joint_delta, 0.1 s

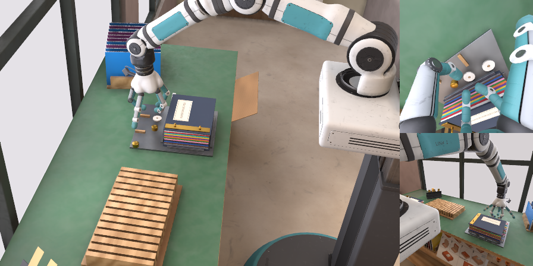R joints 11 70 61 -3 57 165, 691 -132 52, -14 -1 -99, -98 -10 14, 34, tips 0 -25 132, 112 -36 129, 15 20 133, -15 20 133, -112 -36 130. Torso joints 784. Base. Camera 323 1270 1076, 11 -78 -61, -98 -18 6

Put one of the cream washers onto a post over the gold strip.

R500500503500493505501t500500500i500500501m500500500r501500500l501501501 B500500500
